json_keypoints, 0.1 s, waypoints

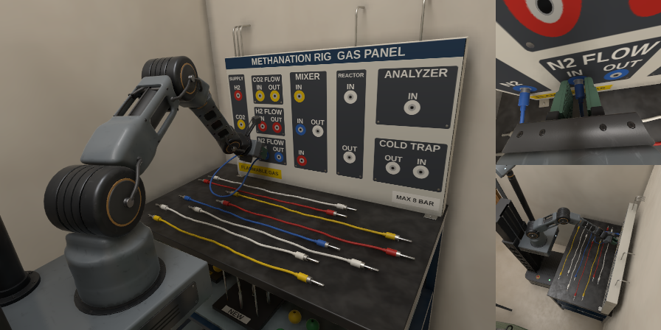R 732 138 121, 86 -4 -52, -5 -100 0, 22. Base. Camera -156 -483 485, 74 57 -35, 58 -81 -10
{"arm": {"points": [629.8, 142.9, 183.3, 733.5, 159.3, 121.3, 731.4, 117.0, 121.2]}, "base": [0.0, 0.0, 0.000]}

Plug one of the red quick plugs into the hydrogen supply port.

{"arm": {"points": [592.6, 140.9, 205.5, 698.6, 143.0, 145.4, 690.3, 101.5, 144.2]}, "base": [-0.3, 0.0, 0.001]}
